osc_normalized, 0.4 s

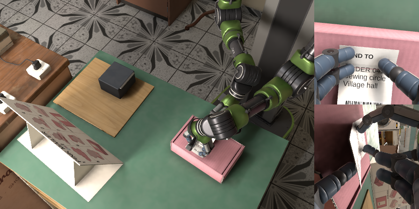R 522 50 911, 95 -3 -33, 33 -1 95, 22, tips 0 -21 146, 12 19 147, -12 19 146. L 611 63 887, 4 1 -100, 9 -100 -1, 29, tips 0 23 145, 12 -23 147, -12 -22 147. Base. Camera 1075 354 1989, -38 -40 -83, -68 73 -4

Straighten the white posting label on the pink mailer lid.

[-0.021, -0.001, -0.002, 0.000, 0.000, 0.000, 0.71, 0.000, 0.000, 0.000, 0.000, 0.000, 0.000, 0.000, 0.000, 0.000, 0.000, -0.002, -0.007, 0.000, 0.000, 0.000, 0.42, 0.000, 0.000, 0.006, 0.000, 0.000, 0.000, 0.000, -0.009, 0.007, 0.000, 0.000, 0.000]
